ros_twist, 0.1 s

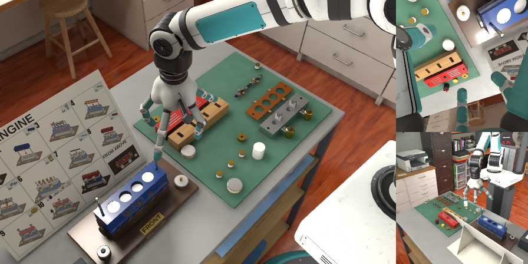R 533 229 235, 0 1 -100, 97 23 0, 101, tips 0 -63 147, 112 -37 129, 33 45 146, -33 45 147, -110 -35 132. Base. Camera 43 588 951, 47 -41 -78, -65 -76 1

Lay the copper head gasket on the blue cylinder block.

twist: {linear: {x: 0.013, y: -0.121, z: -0.006}, angular: {x: 0.01, y: 0.01, z: -0.95}}
gripper: {position: 0.082}
thumb: {thumb_x: 0.000, thumb_y: 0.025, thumb_z: 0.000}
index: {index_x: 0.000, index_y: 0.000, index_z: 0.000}
middle: {middle_x: -0.021, middle_y: -0.027, middle_z: 0.000}
ring: {ring_x: 0.021, ring_y: -0.027, ring_z: 0.000}
little: {little_x: 0.000, little_y: 0.000, little_z: 0.000}
cmd_vel: {linear: {x: 0.000, y: 0.000}, angular: {z: 0.00}}
